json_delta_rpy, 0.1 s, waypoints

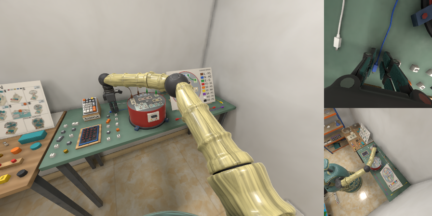R 899 108 22, -1 0 -100, -99 -10 1, 21. Base. Head -18 34. Camera 135 -28 495, 79 -26 -56, -31 -95 0

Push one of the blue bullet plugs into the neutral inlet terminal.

{"arm": {"position": {"x": 0.2, "y": -0.1, "z": -3.3}, "rotation": {"roll": 0.3, "pitch": -0.4, "yaw": -0.8}}, "base": {"forward": 0.1, "left": 0.0, "turn_left": 0.0}, "head": {"pan": 0.4, "tilt": 0.2}}
